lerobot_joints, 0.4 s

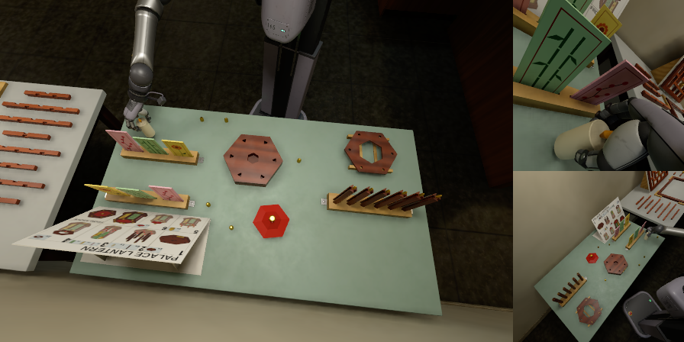R joints 86 62 74 83 -123 -46 59, 589 -340 89, 0 0 -100, 94 -33 0, 34, tips 13 15 104, 20 61 105, 5 62 105, -9 34 53. Torso joints 768. Base. Camera 837 262 865, -33 -15 -93, -44 90 1
{"j1.pos": 86.2, "j2.pos": 61.9, "j3.pos": 74.1, "j4.pos": 83.1, "j5.pos": -122.6, "j6.pos": -45.8, "j7.pos": 58.9, "grip.pos": 42, "thumb_x.pos": 12.9, "thumb_y.pos": 14.8, "thumb_z.pos": 104.5, "index_x.pos": 20.0, "index_y.pos": 61.3, "index_z.pos": 105.3, "middle_x.pos": 5.4, "middle_y.pos": 62.0, "middle_z.pos": 105.0, "ring_x.pos": -8.5, "ring_y.pos": 33.7, "ring_z.pos": 52.6, "t1.pos": 768.2, "forward.pos": 0.0, "left.pos": 0.0, "turn_left.pos": 0.0}

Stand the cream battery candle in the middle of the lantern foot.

{"j1.pos": 86.9, "j2.pos": 63.9, "j3.pos": 75.7, "j4.pos": 104.7, "j5.pos": -131.8, "j6.pos": -55.5, "j7.pos": 69.7, "grip.pos": 23, "thumb_x.pos": 14.9, "thumb_y.pos": 35.1, "thumb_z.pos": 99.3, "index_x.pos": 18.9, "index_y.pos": 51.1, "index_z.pos": 103.0, "middle_x.pos": 4.5, "middle_y.pos": 52.8, "middle_z.pos": 101.8, "ring_x.pos": -8.5, "ring_y.pos": 33.8, "ring_z.pos": 50.1, "t1.pos": 770.1, "forward.pos": 0.0, "left.pos": 0.0, "turn_left.pos": 0.0}
